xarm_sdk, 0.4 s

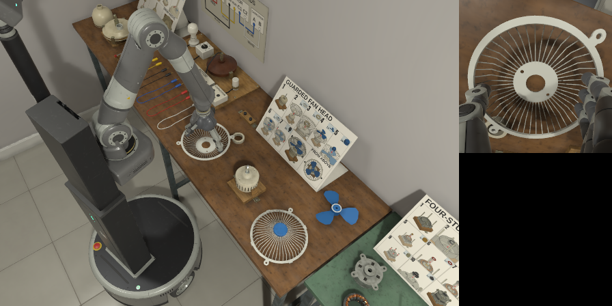R 409 -112 50, 0 0 -100, -1 100 0, 152, tips 0 -89 177, 30 85 179, 0 87 179, -30 85 179. Base. Camera -333 -897 1388, 45 39 -80, 65 -76 0
arm.set_servo_cartesian([408.9, -112.4, 49.5, -179.9, -0.2, -179.4])
arm.set_gripper_position(850)
arm.move_thumb(0.0, -89.0, 176.6)
arm.move_index(30.3, 85.1, 179.1)
arm.move_middle(0.0, 86.7, 178.6)
arm.move_ring(-30.3, 85.4, 179.0)
base.move(0.0, 0.0, 0.0)

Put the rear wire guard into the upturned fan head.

arm.set_servo_cartesian([409.0, -112.5, 49.0, -179.9, -0.2, -179.4])
arm.move_thumb(0.0, -94.9, 175.0)
arm.move_index(30.3, 94.2, 177.4)
arm.move_middle(0.0, 90.5, 178.2)
arm.move_ring(-30.3, 93.6, 177.3)
